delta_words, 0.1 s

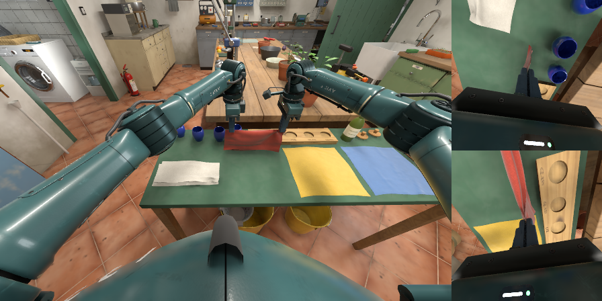R 226 362 488, 1 100 0, -2 0 100, 2. L 23 360 484, 1 100 0, -1 0 100, 2. Base. Head 0 45. Camera 1297, 0 71 71, 100 0 0

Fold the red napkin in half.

R down 10 near 10 tipaway 1 open 3 L left 1 down 10 near 10 tipaway 0 open 4 B500500500 E501499
